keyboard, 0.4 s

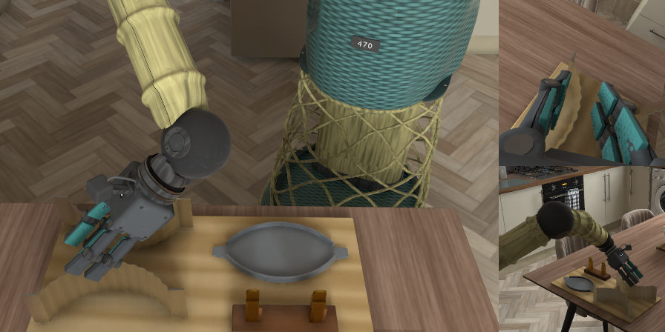R -215 596 449, -68 71 -19, -26 1 97, 40. Camera 710, 1 69 72, 100 -2 0

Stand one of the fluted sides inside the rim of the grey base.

> f32
